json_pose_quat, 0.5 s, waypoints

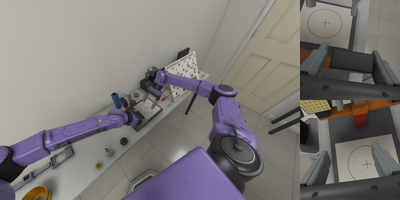R 517 -239 114, -17 61 -78, 96 27 0, 78. L 442 -152 118, 19 -68 -71, -96 -27 0, 78. Base. Camera 119 -37 663, 58 -31 -75, -48 -88 0
{"right": {"position": [0.517, -0.239, 0.114], "rotation": [0.266, -0.569, -0.752, -0.202], "gripper": 0.078}, "left": {"position": [0.442, -0.152, 0.118], "rotation": [0.231, 0.736, -0.558, 0.306], "gripper": 0.078}, "base": [0.000, 0.000, 0.000]}

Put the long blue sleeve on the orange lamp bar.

{"right": {"position": [0.517, -0.240, 0.114], "rotation": [0.262, -0.573, -0.750, -0.202]}, "left": {"position": [0.436, -0.132, 0.138], "rotation": [0.229, 0.738, -0.556, 0.306]}, "base": [0.000, 0.000, 0.001]}
